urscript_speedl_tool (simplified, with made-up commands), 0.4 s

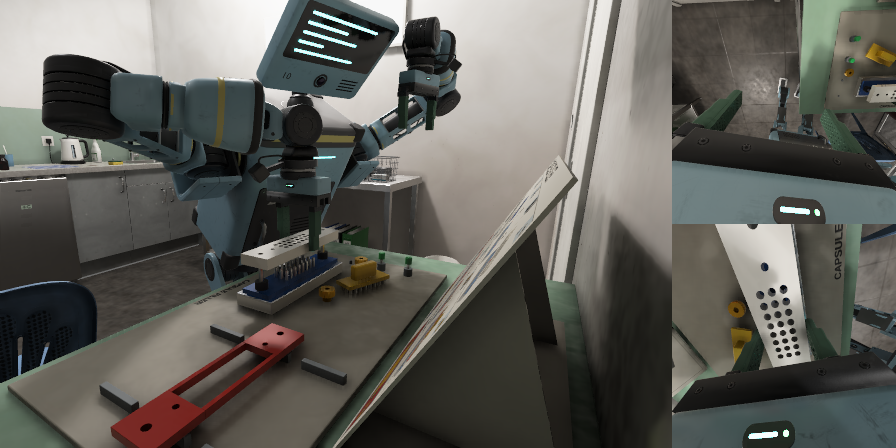R -66 185 646, 1 100 0, -86 1 50, 56. L 203 -40 940, 0 100 0, -71 0 -70, 110. Base. Camera 282, 0 23 97, 100 -2 0

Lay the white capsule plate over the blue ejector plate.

right: speedl(in_tool([-0.006, 0.008, 0.008, 0.00, 0.00, 0.00]), a=5)
right: rq_move(149)
left: speedl(in_tool([0.000, 0.000, 0.000, 0.00, 0.00, 0.00]), a=5)
left: rq_move(0)
set_base([0.000, 0.000, 0.000])
